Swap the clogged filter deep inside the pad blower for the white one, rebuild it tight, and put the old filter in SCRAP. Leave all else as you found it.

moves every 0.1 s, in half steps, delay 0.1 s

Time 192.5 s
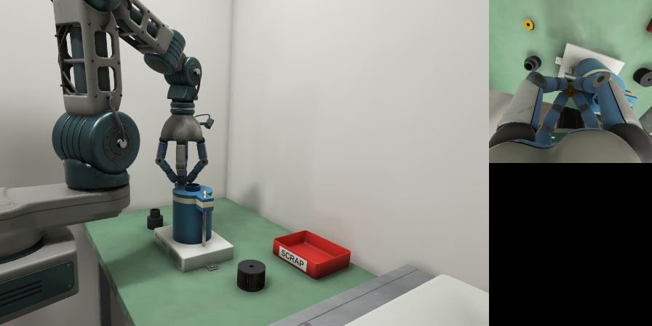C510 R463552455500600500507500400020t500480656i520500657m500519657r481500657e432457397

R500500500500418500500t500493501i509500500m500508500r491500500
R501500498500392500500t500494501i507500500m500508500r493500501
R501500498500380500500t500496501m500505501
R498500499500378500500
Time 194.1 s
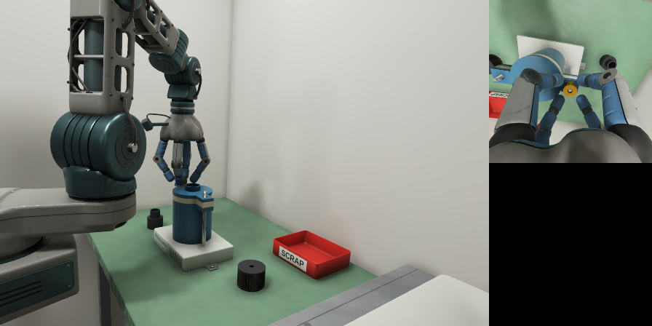C510 R463552455500600500492500600039t500471657i529500657m500529658r471500657e443457392

R500498500500378500500
R500500500500378500500
R500500500500378500500
R500500500500378500500
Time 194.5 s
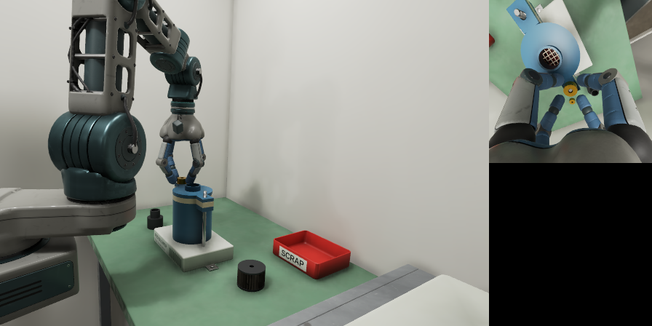C510 R463552455500600500425500566039t500471657i529500657m500529658r471500657e445457391

R500500500500378500500
R500500500500380500500t500505500i495500500m500493499r506500500
R500500500501380498500t500511500i489500500m500488499r512500500
R500500500501382498500t500511500m500489500
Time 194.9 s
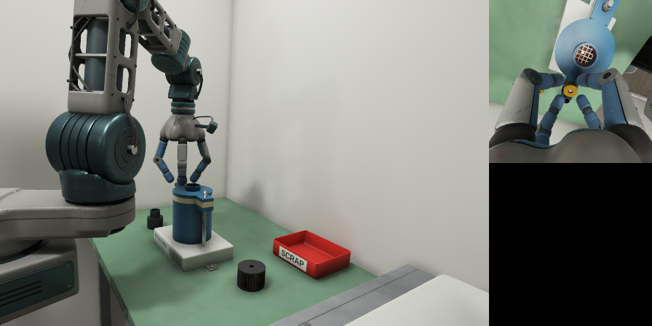C510 R463552455500600500401500483039t500471657i529500657m500529658r471500657e446458391

R500498500500402500500t500502499i497500499m500496499r504500499
R500498500500430500500t500504497i492500496m500491496r508500496
R500500500500462500500t500508495i486500493m500485492r514500492
Rt500510495i484500492m500483491r516500491
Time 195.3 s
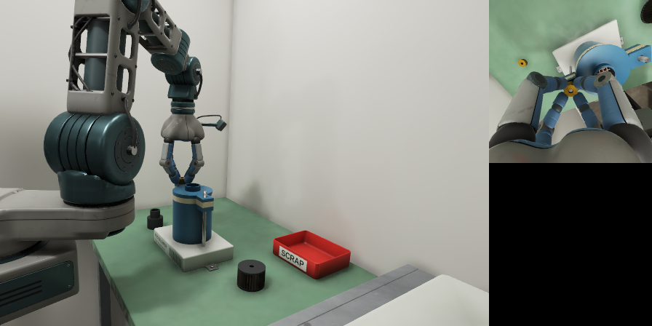C510 R463552455500600500445500417021t500480656i521500657m500520657r481500657e446458391

hold
hold
R500498500500524500500
R500498500500554500500
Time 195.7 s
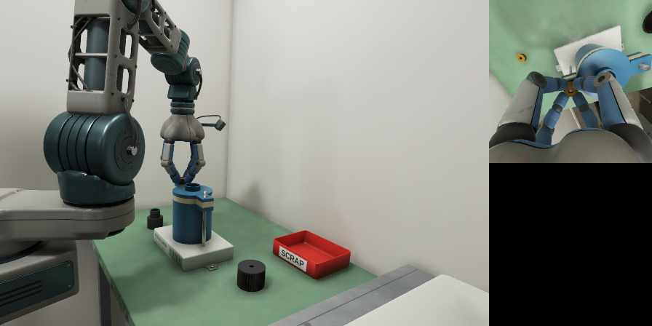C510 R463552455500600500450500413018t500481656i519500656m500518656r482500656e446458391

R500498500500586500500
R500498500500608500500
R500498500500618500500
R500498500500620500500e501500498
